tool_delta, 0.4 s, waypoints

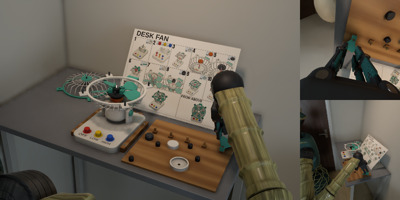R 265 645 966, 19 90 40, -91 0 42, 22. Camera 1543, 2 49 87, 100 -4 0

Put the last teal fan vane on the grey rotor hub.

R513502525500500500497
